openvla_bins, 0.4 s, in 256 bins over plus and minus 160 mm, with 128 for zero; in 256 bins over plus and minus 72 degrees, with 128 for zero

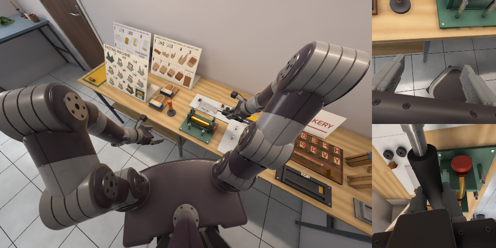R 248 -54 696, -26 16 95, -49 83 -27, 29. L -166 54 679, 44 3 90, 71 60 -36, 94. Base. Camera 744, 0 -51 -86

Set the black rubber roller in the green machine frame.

53 110 127 128 129 127 0 128 128 128 128 128 128 255 128 128 128
